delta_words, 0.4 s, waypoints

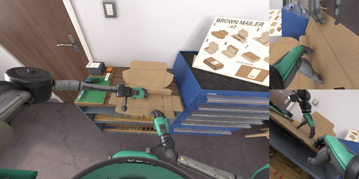R 123 577 247, -11 71 70, -11 -70 70, 46, tips 15 17 124, 21 77 125, 4 78 125, -12 78 122, -28 80 109. L 31 558 406, 3 86 50, -100 3 1, 96, tips 12 13 122, 18 -106 124, 4 -106 125, -13 -107 122, -28 -104 102. Base. Head 3 45. Camera 1350, 0 76 65, 100 0 0

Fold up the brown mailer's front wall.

R right 5 up 5 away 40 tipaway 0 open 1t500500500i500500500m500499500r500500500l500500500 L left 2 down 14 tipleft 1t506498501i503499499m500500500r500500500 B500500500
